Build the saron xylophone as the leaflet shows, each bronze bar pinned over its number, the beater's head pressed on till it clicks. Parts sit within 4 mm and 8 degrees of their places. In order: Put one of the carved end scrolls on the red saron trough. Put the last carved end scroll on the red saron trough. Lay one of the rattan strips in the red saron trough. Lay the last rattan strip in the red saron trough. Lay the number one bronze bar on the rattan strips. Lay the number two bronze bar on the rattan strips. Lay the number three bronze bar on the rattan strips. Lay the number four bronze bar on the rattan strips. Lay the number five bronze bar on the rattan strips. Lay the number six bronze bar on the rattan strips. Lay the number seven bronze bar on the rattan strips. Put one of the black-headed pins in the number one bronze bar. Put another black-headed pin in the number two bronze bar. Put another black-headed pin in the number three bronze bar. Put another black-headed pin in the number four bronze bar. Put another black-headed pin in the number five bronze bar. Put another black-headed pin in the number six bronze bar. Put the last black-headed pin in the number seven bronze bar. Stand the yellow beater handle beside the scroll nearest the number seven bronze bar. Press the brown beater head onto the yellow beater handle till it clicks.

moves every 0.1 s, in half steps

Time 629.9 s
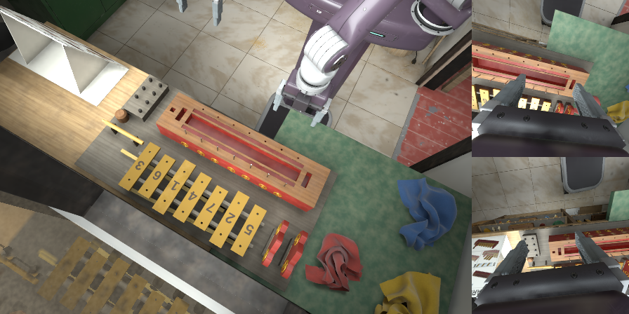C569 R480650407500600500591500458094e521540426 L545663337500600500591500458094e589559368

R503498500 L503498500
B501496499
B504487497
B508474494
B511462491
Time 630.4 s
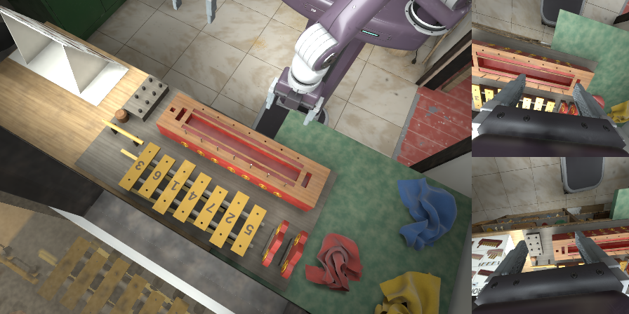C569 R474650409499600500590501457094e515540427 L538662339499600500590501457094e582559368

B514452489
B516445487
B517441486
B517441486
B516445487
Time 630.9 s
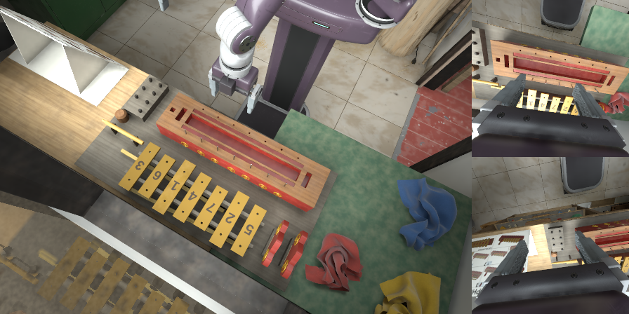C569 R440651420500600500588500453094e486540436 L501663347500600500588500453094e550559374

R507496502 B514452489
B511462491
B508473494
B504486497
L508498500 B507493499
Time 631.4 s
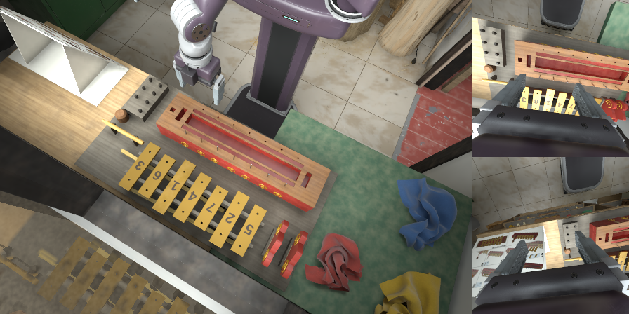C569 R425651426500600500587500451094e469540442 L483663352500600500587500451094e531559378

B518492500
B531487500
B537483500
B533484500
B521490500
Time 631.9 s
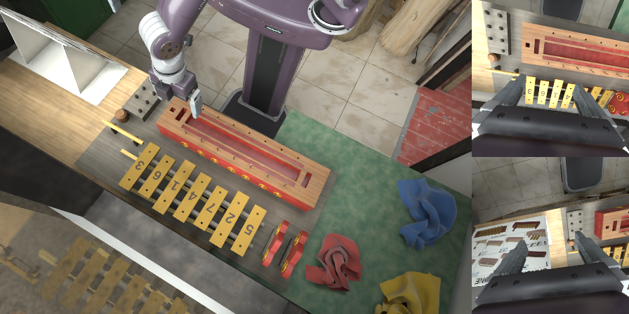C569 R410652415501600500587500451094e455540433 L468664341501600500587500451094e517559369

hold
hold
hold
hold
hold
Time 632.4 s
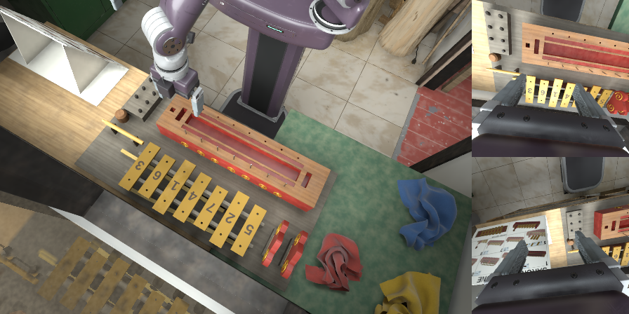C569 R412650417499600500587500451094e454540432 L471662342499600500587500451094e516559368

hold
hold
hold
hold
hold
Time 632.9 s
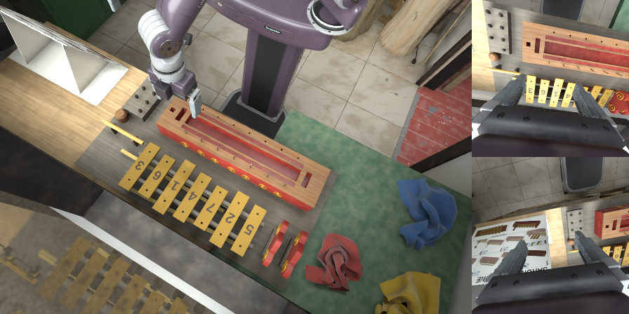C569 R411650416500600500587500451094e454540432 L470662342500600500587500451094e516559368

R513498487500510500500 L513500485500500500460
R527494471500520500500 L529502466499500501460
R546490453500534500500 L550504446497500503460
R562486440500544500500 L569506427494500503484
R569486436500548500500 L582506412493500504500
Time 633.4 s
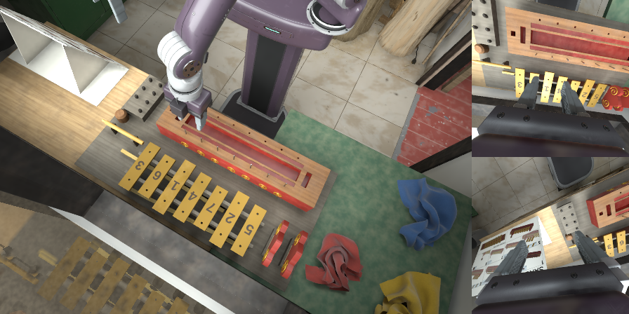C569 R421649405499600501571501429094e459538429 L481664328498600497587501451045e521558363

R565486437500548500500 L588508404493500504500
R555490447499540499500 L589508402491500503500
R544492457499532499500 L588508401491500503500
R530494471499522499500 L588506401491500503500
R520494483499514499500 L591506401491498503500
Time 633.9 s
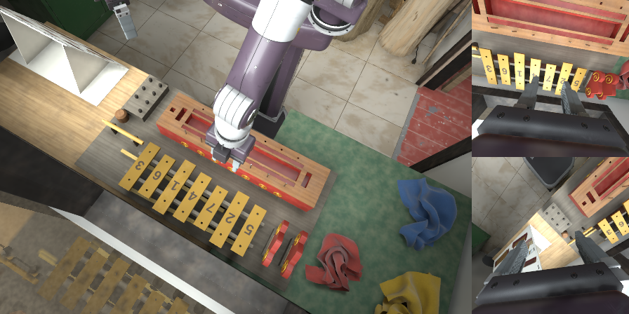C569 R432647393499600501547501411094e465537425 L504666302494599492587501451045e533559350

R511496492499508499500 L591508401491498503500
L589508399491500503500
L589506399491500503500
L586506402491500503500
L579506412493500501500
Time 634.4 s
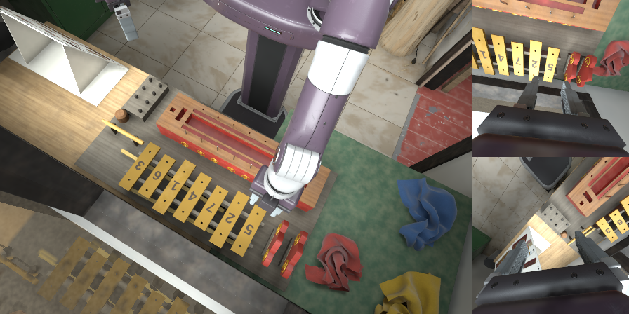C569 R433646392500600501544500410094e466537425 L526669276491599486587501451045e546566337

L570506423493500501500
L559504437493500501500
L543502450
L529500466496500501500
L520498478
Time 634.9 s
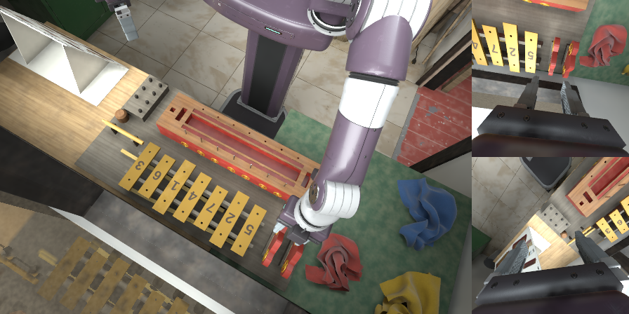C569 R433646392500600501544500410094e466537425 L538670262489598483587501451045e554574329

L510498490
hold
hold
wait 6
R501498504 L501496504
hold
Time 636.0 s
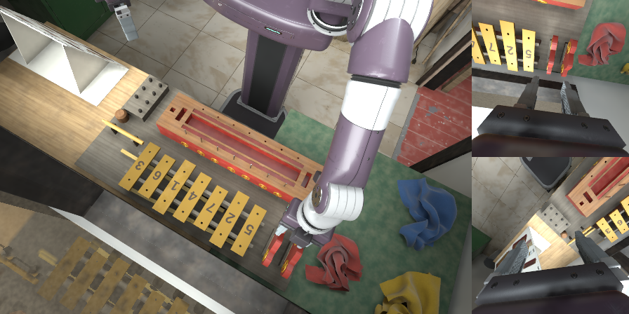C569 R433646392500600501544501410094e466537425 L539670261490598482587501451045e555575329

L500496503
R500498503
hold
R500500503
R500508503e499508499 L500506503e499508499
R500520503e499522499 L500520503e499522499
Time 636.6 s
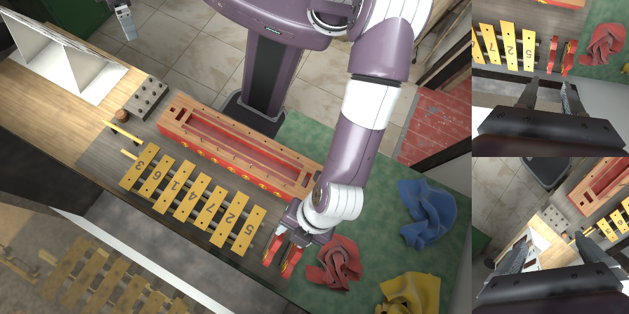C569 R433647393500600501544501410094e466538425 L539671261490598482587501451045e555575329

R500536503e499536499 L500536503e499536499
R501548501e494544494 L501548501e500546497
R500548500e494544494 L501548501e500548497
R500542503e497542497 L501540501e500544500
R500536503e501540501 L501534501e500540500
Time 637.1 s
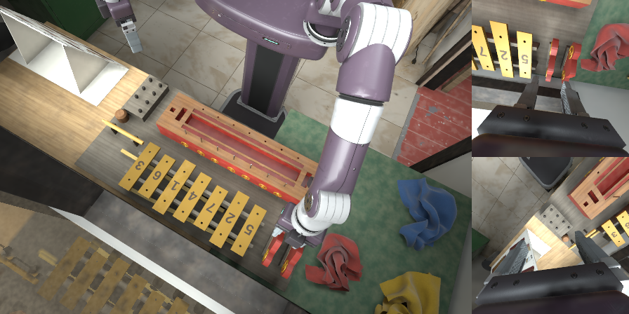C569 R433659392500600501544501410094e465548424 L539682261490598483587501451045e555586328

R500538503e500540500 L500538503e500542500
R501540501e499540499 L500540503e499544499
R501538501e500540500 L499538501e500540500
R500536503e500540500 L500536503e500538500
R500532503e503538503 L501532501e500536503
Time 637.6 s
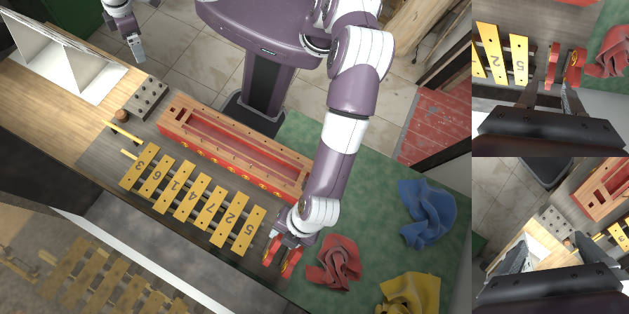C569 R433669392500600501544501410094e465559424 L539693261490598483587501451045e555596328

R500522503e506532506 L501518501e500530503
hold
hold
hold
hold
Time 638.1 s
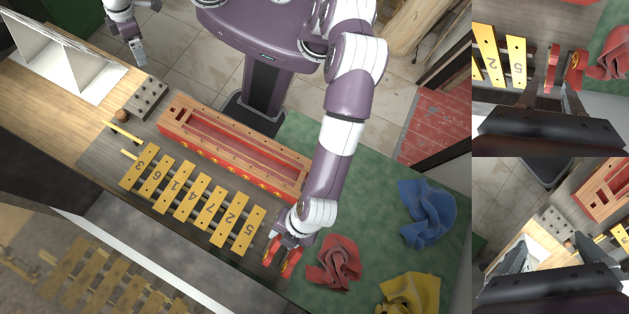C569 R433672393500600501544500410094e466563425 L539695261490598482587501451045e555600329

R501500501
L500504500
L500516500500498500500
L499528499
L497536497501498499500
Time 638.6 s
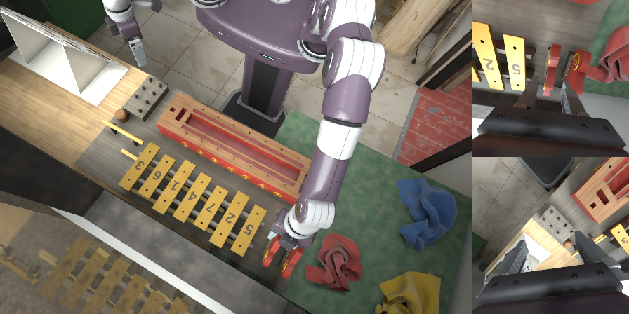C569 R433672393500600501544501410094e466563425 L539699261490598483588501452045e555602327

L496538496
L496536496500500497500
L497532497500500497500
L499524499
L499512499
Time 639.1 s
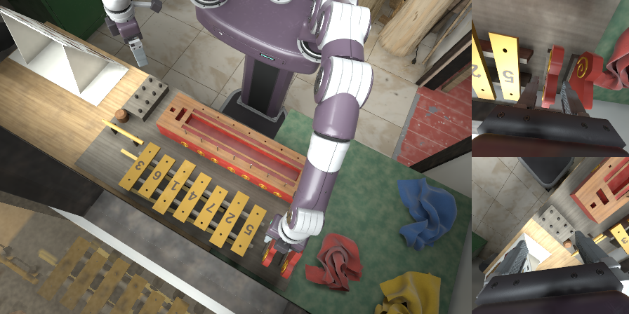C569 R433672392500600501544501410094e466563425 L538708260492598484588500452045e553610324

L500504500
hold
hold
L500498503500500500460
L500498503500500500460
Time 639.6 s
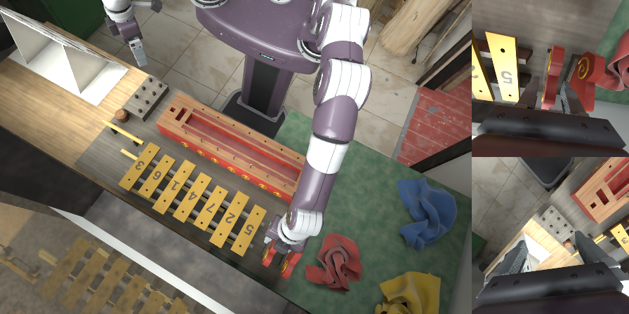C569 R433672393500600501544501410094e466563425 L538709259492598484588500452031e553611324

L500498503500500500469
hold
L500496503
L500482503
L501464501
L501446504
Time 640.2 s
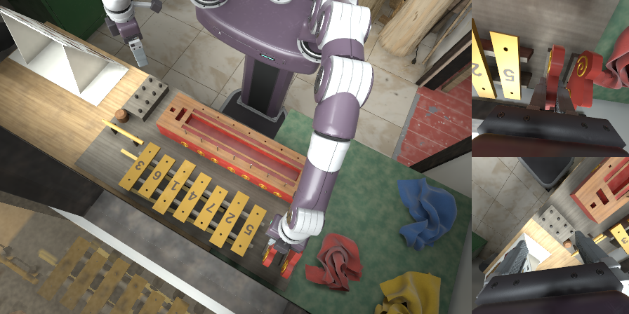C569 R433672392500600501544501410094e466563425 L538706259492598484588500452020e553608325

L503436509
L508416517
L512396530
L499394551
L478408572
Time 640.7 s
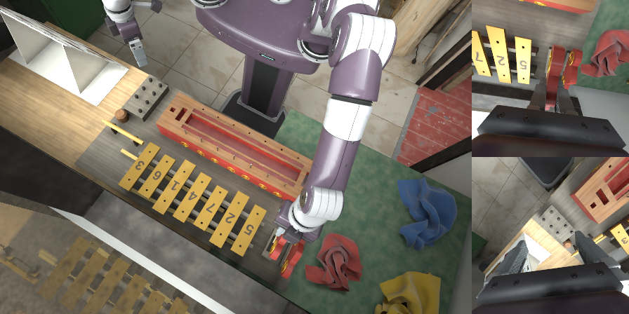C569 R433672392500600501544501410094e466563425 L539684265491598483588499452020e555591334

L449440588
L426474599
L412494605
L411498606
L411498606503498500500
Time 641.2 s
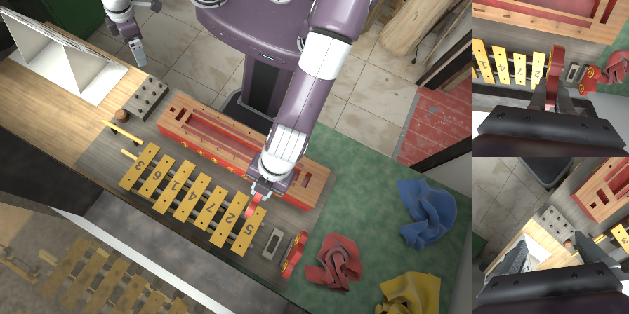C569 R433672392500600501544501410094e466563425 L521676290492598483588499452020e547577351

L412498608
L412500608
L412498605
L411500606
L411498606
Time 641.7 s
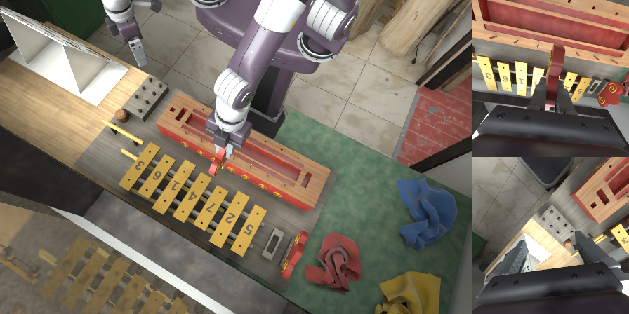C569 R433672393500600501544501410094e466563425 L500676315492598483588499453020e537572366

L412498605
L412498605
L411500606501500501500
L412500605
L421506596
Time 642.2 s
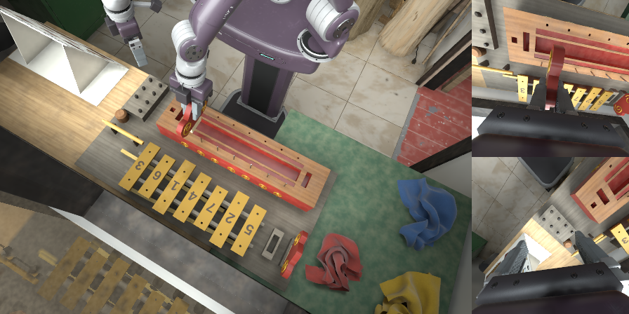C569 R433672393500600501544501410094e466563425 L474676345493598483588499453020e526573378

L431516584
L450532560
L471546536
L488544517500500503500
L498532507
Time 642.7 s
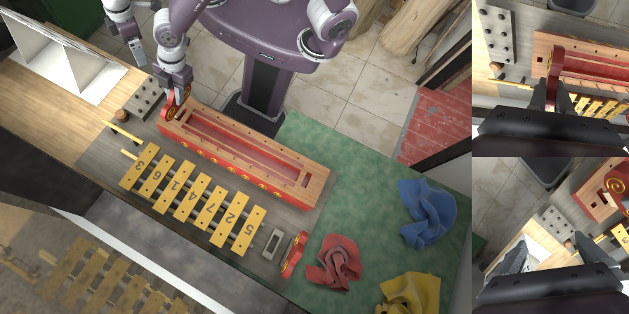C569 R433672393500600501544500410094e466563425 L463685358492598484588499453020e516580383

L503516503
hold
hold
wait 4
L503498500
L504498499
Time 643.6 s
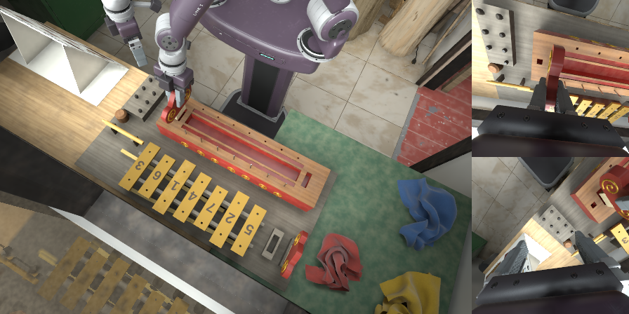C569 R433672393500600501544500410094e466563425 L463687359492598484588500453020e515581382

hold
hold
hold
L506504506
L507508507499500499500
L506510506
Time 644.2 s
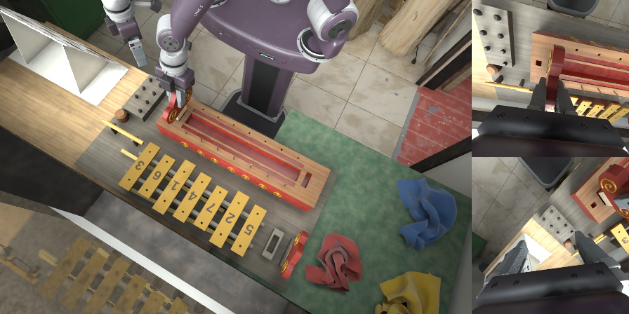C569 R433672393500600501544500410094e466563425 L463688359492598483588499453020e515582383

L504510504
L504508501
L504506501
hold
hold
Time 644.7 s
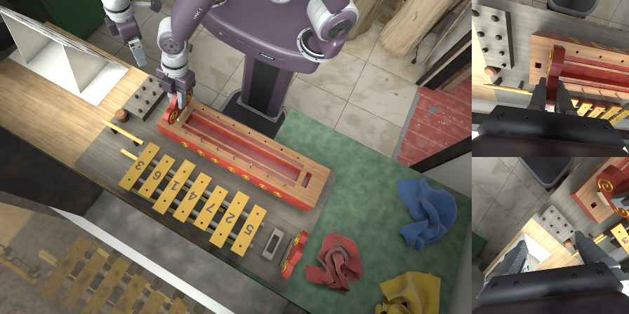C569 R433672393500600501544500410094e466563425 L463691359492598483588499453020e514583383

L503498500
hold
L503500500
L503510500
L503522500
L503524500
L503520500
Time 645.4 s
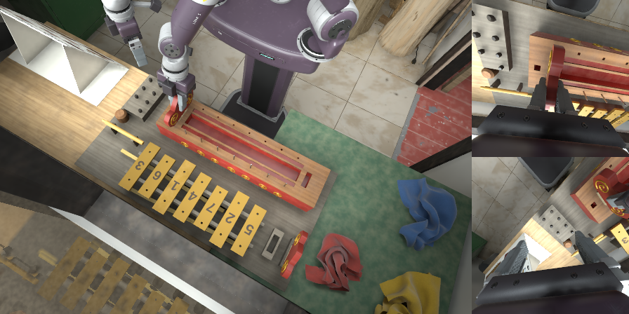C569 R433672393500600500544500410094e466563425 L463695359492598483588499453020e512585382

hold
L503502500
hold
hold
R503498500500500500460 L503498500500500500525
R503498500500500500460
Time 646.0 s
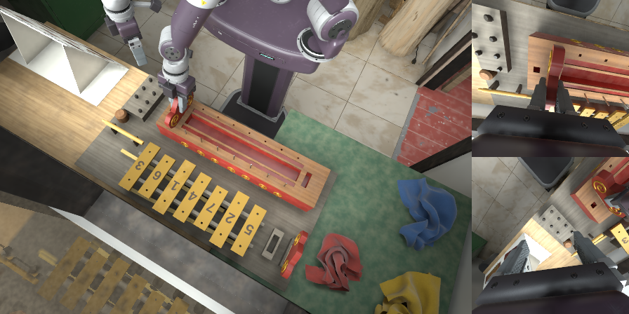C569 R433672393500600501544500410074e466563425 L463696359493598484588499453028e511586382

R503498500499500501460
R503498503499500501467
hold
hold
R503498500 L503494503
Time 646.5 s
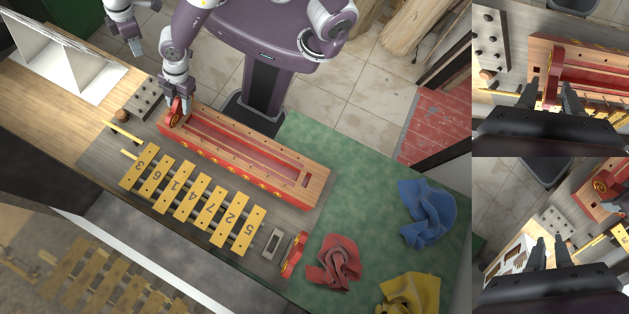C569 R433672393500600500544500410021e466563425 L463696359493598484588499453045e511586382

L506478506504500499500
L508458509510498496500
L511438509514498492500
L517428503516498490500
L531444481513498493500
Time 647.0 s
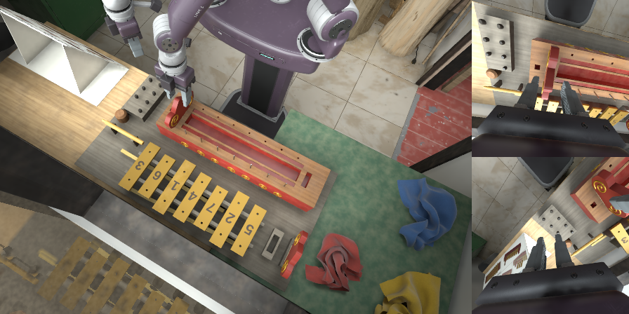C569 R433672393500600500544500410021e466563425 L465685360498600492589498454045e516580381

R503498497 L549472453510500496500
R506502480499506499500 L562494429500504500500
R508506459497512500500 L571508415493504504500
R510510432493520501500 L579512404489502505500
R511514408490526501500 L586512397489500505500
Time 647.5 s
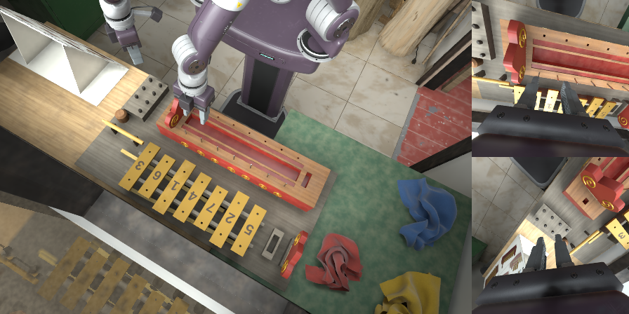C569 R434674384500600498537498407021e465565421 L481683342496600492588499452045e526576372

R512520388489532500500 L591510395489500505500
R513522376489538500500 L591510395490500504500
R513522370487538501500 L589508394
R513522370486538500500 L589506394493500501500
R515522372486538500500 L591506395
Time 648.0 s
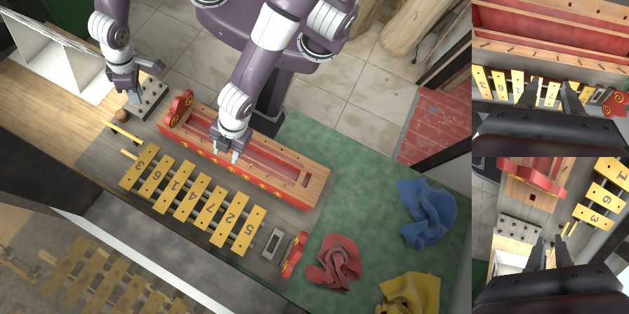C569 R436680352497599490505490401021e462574402 L504686314492599486588500452045e537577359

R513522370484538501500 L591506398496500501500
R513522370484538501500 L588506395
R513522370484540501500 L588506395497500500500
R512522371486538500500 L589506394
R510524376486536500500 L589504394496502499500
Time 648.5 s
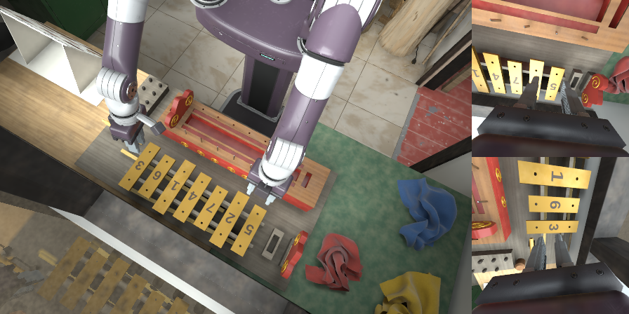C569 R439686318492598481471479407021e463590383 L526688286491598485588501452045e549584344

R509534394487532501500 L589504397
R508546420489524503500 L586504399496500501500
R505552451491516503500 L579504406
R502552476494508500500 L569506419
R499540493 L550516437
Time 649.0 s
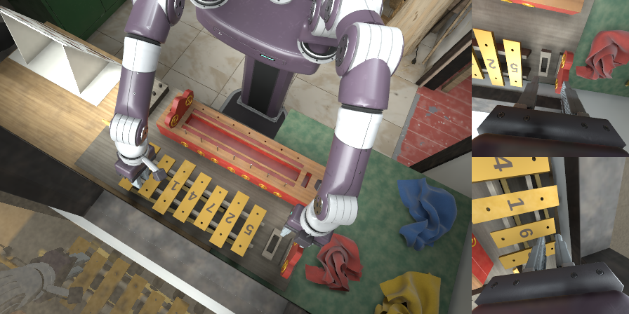C569 R441698299487596477454474415021e465609372 L547690260490598484587501451045e560597330

R497528500 L532526455
L515528475
L506524489
R500498503 L500512497
L499502501
